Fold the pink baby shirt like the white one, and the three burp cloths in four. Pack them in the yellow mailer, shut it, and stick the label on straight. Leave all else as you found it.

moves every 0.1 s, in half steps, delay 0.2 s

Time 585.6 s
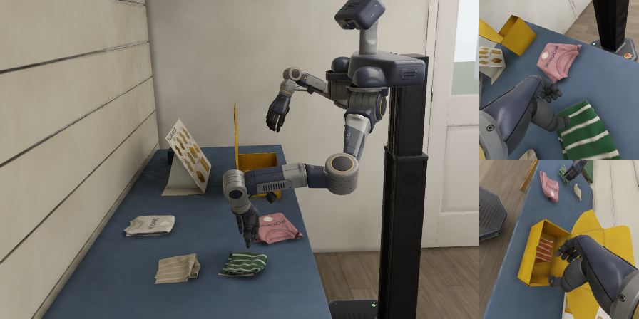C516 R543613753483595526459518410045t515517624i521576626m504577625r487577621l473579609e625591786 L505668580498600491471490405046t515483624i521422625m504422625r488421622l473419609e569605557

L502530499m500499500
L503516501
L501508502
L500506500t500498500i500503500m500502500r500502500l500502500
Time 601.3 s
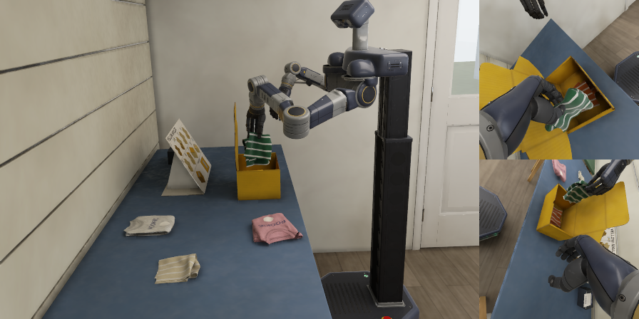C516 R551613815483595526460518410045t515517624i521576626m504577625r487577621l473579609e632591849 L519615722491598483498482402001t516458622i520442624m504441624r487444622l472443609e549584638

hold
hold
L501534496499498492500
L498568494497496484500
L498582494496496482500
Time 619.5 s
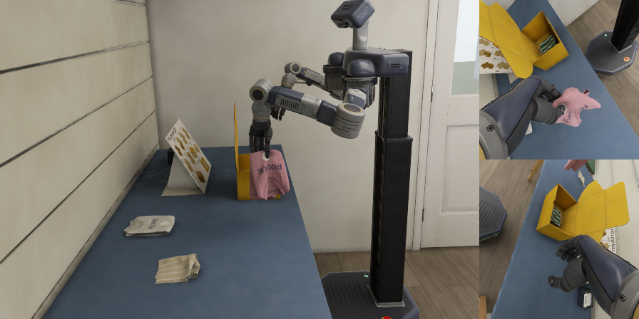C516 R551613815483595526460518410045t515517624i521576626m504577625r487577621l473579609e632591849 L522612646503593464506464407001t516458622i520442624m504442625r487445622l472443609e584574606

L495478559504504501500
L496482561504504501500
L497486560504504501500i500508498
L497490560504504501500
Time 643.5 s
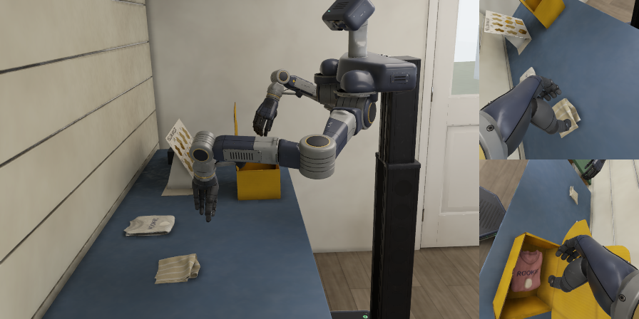C516 R527613727483595527460518410045t515517624i521576626m504577625r487577621l473579609e608591760 L474635562491598480498480402059t515490624i521416625m504416625r487416622l473413609e547582524

hold
hold
hold
hold
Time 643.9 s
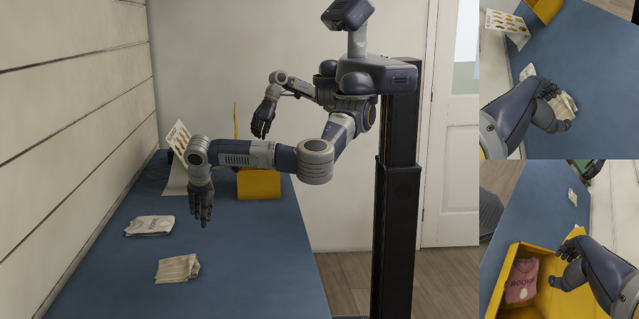C516 R525613722483595526460518410045t515517624i521576626m504577625r487577621l473579609e607591757 L472635557491597480498479402059t515490624i521416625m504416625r487416622l473413609e546582521

hold
L487522511499500498500i500501500
L472542529497498497500t500499500m500501500r500501500l500501500
L464550538495498498500
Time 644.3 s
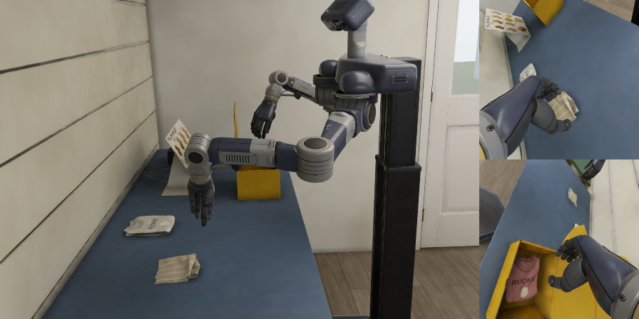C516 R525613723483595526460518410045t515517624i521576626m504577625r487577621l473579609e607591757 L472635558491597479498479402059t515490624i521416625m504416625r487416622l473413609e544583522

L464550538495498498500t500498500m499500500l500501500
L466550537495498498500t500499500i500501500m500501500
L467550534495498498500t500499500r500501500l500501500
L467548533495498498500i500501500
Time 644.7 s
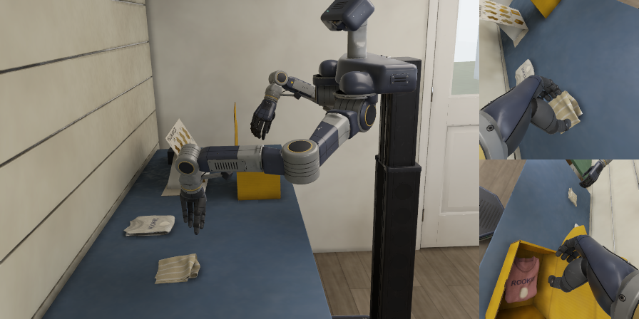C516 R525613723483595526460518410045t515517624i521576626m504577625r487577621l473579609e607591757 L464647566494597476498476403057t515489624i521417625m504417625r487417622l473415609e534586531

L466548535495498498500t500499500r500501500l500501500
L466550535495498498500t500494500i500503500m500501500r500501500
L467550534495498498500t500498500i500502500m500502500r500501500l500501500
L467548534495498498500t500496500i500503500r500501500
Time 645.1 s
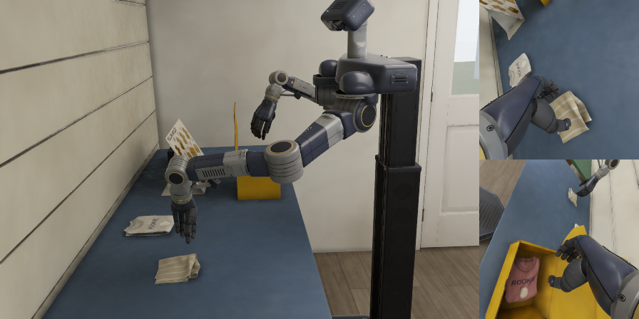C516 R525613723483595526460518410045t515517624i521576626m504577625r487577621l473579609e607591757 L456658573497596472499472404056t515488624i521418625m504418625r487417622l473416609e525589543

L467548533495498498500t500502500i500501500
L482548521i500499500
L496544506i500499500
L501532497
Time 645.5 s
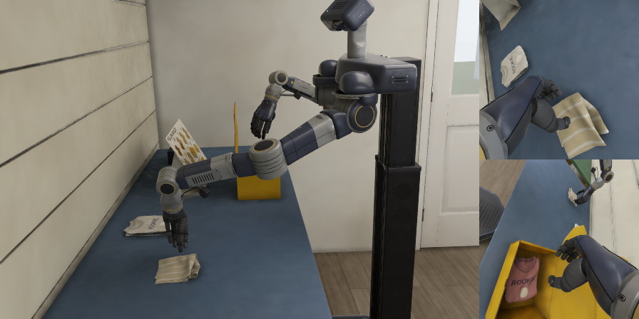C516 R525613723483595526460518410045t515517624i521576626m504577625r487577621l473579609e607591757 L449669580501595469500469405051t515486624i521420625m504419625r487418622l473417609e517592561

L503518497t500499500r500503500l500503500
L504508494t500495500i500503500m500501500
L502502495498500501500t500497500m500503500r500503500
L504500492496500501500t500497500i500502500m500501500r500503500l500503500
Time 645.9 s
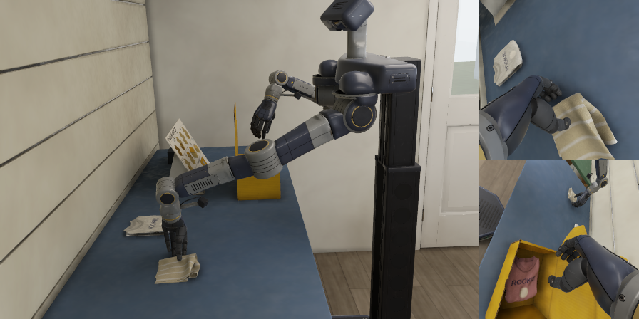C516 R525613723483595526460518410045t515517624i521576626m504577625r487577621l473579609e607591757 L449675580500595469500469405052t515487624i521419625m504419625r487420622l473418609e517594565

L504500492t500493500i500504500m500503500r500505500l500505500
L504502492t500488498i500506499m500504499
L504502494t500490499r500504500l500504500
L502502495t501490498i500506499m500505499r500504500l500504500
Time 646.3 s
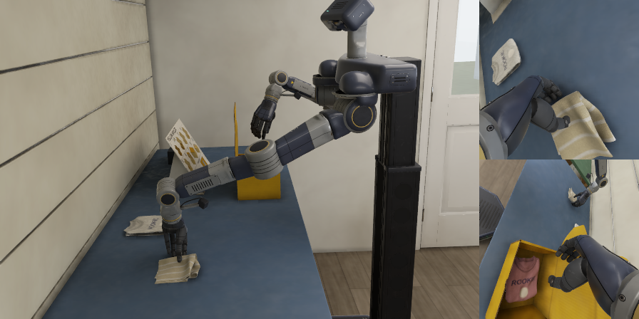C516 R525613723483595526460518410045t515517624i521576626m504577625r487577621l473579609e607591757 L448675579500595467500467405042t515480624i521424625m504422625r487424622l473423609e517594564

L502500493t500496500i500504500r500505500l500504500
L504500492502500499500t500494499i500505500m500504500r500504500l500504500
L504500492t500494499i500505500m500504500r500504500l500504500
L504500492503500501500t500494499i500505500m500504500r500504500
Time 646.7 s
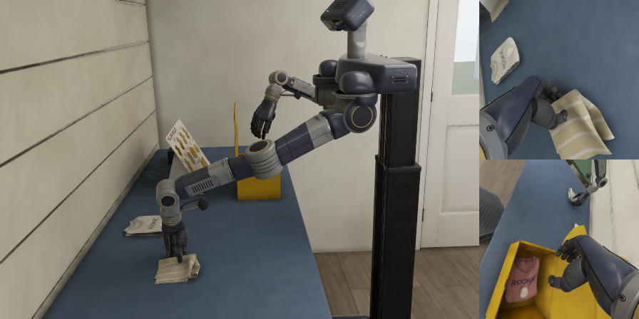C516 R525613723483595526460518410045t515517624i521576626m504577625r487577621l473579609e607591757 L448676578500595468500468405025t516470623i521431624m504428624r487430622l473428609e517594566

Lt500494499i500504500m500504500r500504500l500504500
L504500494i500504499m500504500r500504500l500504500
Lt500496499i500504499m500504500r500504500l500504500
L504498499t500496499i500504499m500504500l500503500
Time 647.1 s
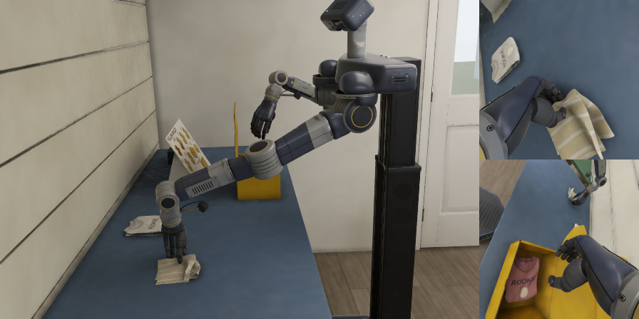C516 R525613723483595526460518410045t515517624i521576626m504577625r487577621l473579609e607591757 L448677577500595469500469405014t516463622i521436624m504433624r487434622l473432609e517594565

Lr500503500l500503500
Lt500497500i500503500m500502500
Lt500499500i500501500r500502500l500502500
Lt500502501r500502500l500502500
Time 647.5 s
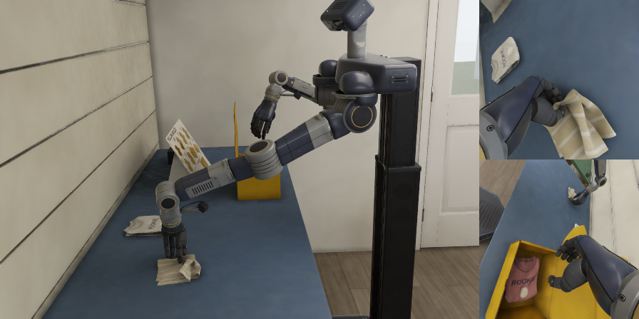C516 R525613723483595526460518410045t515517624i521576626m504577625r487577621l473579609e607591757 L448677577500595469500469405006t516460621i521440624m504437624r487439622l473437609e517594565

L506496498t500503501i500500501r500502500l500502500
Lt500504502i500499501r500502500
Lt500504502m500500501l500501500
Ll500501500
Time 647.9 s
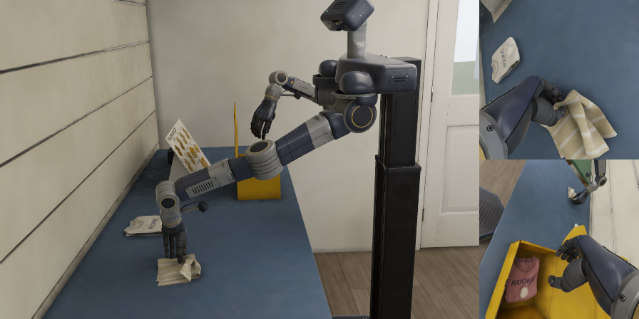C516 R525613723483595526460518410045t515517624i521576626m504577625r487577621l473579609e607591757 L449676576500595469500469405009t515463622i521439625m504437624r487441622l472439609e517594564

Lr500502500l500502500
Lt500501500m500501500
hold
Lt500501500
Lt500497500i500502500m500501500
L502498495t501493498i500504499m500502499
L504496492t501488496i500506498m500504498
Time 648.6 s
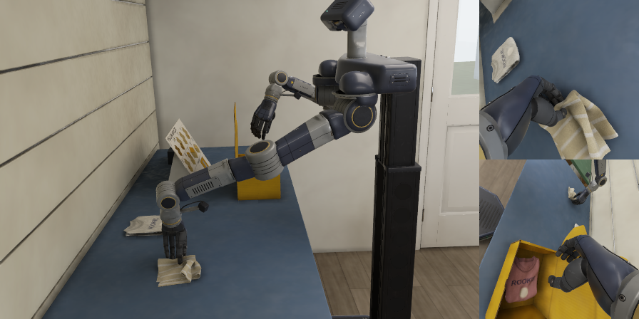C516 R525613723483595526460518410045t515517624i521576626m504577625r487577621l473579609e607591757 L449676577500595469500469405012t515466624i521439625m504438625r487443622l472441609e517594564

L504494494t501487495i500507498m500505498r500501500l500501500
hold
L503496497m500502500
Li499506498
